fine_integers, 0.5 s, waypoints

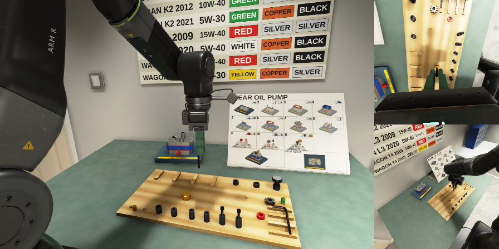R 452 -199 171, -1 0 -100, -99 -11 1, 9. Base. Camera -94 -308 410, 93 25 -28, 24 -97 -5
45208,-19872,17145,23378,-20896,-31,878,0,0,0

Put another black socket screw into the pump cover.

63812,-12728,18267,26993,-16036,-14,0,6,0,2
